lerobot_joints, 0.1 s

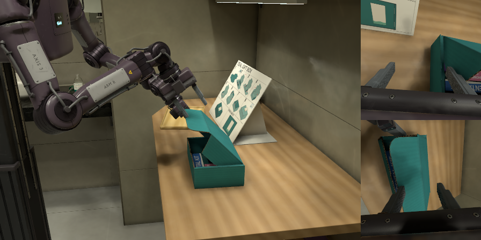R joints 19 13 -49 105 14 -85 -56, 524 -12 226, 54 2 -84, 84 3 54, 62. L joints 11 37 -44 96 -9 -43 70, 546 155 97, 65 -13 -75, 4 -98 20, 100. Torso joints 933. Base. Camera 465 -1031 556, 1 94 -34, 100 -2 -3
{"right_j1.pos": 19.2, "right_j2.pos": 12.9, "right_j3.pos": -48.6, "right_j4.pos": 104.7, "right_j5.pos": 14.2, "right_j6.pos": -84.9, "right_j7.pos": -56.0, "right_grip.pos": 56, "left_j1.pos": 11.3, "left_j2.pos": 37.3, "left_j3.pos": -43.5, "left_j4.pos": 96.0, "left_j5.pos": -8.9, "left_j6.pos": -43.3, "left_j7.pos": 70.5, "left_grip.pos": 91, "t1.pos": 933.0, "forward.pos": 0.0, "left.pos": 0.0, "turn_left.pos": 0.0}

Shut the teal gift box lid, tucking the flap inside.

{"right_j1.pos": 20.2, "right_j2.pos": 10.4, "right_j3.pos": -48.1, "right_j4.pos": 102.6, "right_j5.pos": 13.4, "right_j6.pos": -85.7, "right_j7.pos": -56.4, "right_grip.pos": 56, "left_j1.pos": 11.4, "left_j2.pos": 36.2, "left_j3.pos": -44.7, "left_j4.pos": 93.8, "left_j5.pos": -6.9, "left_j6.pos": -42.4, "left_j7.pos": 69.5, "left_grip.pos": 91, "t1.pos": 933.0, "forward.pos": 0.0, "left.pos": 0.0, "turn_left.pos": 0.0}
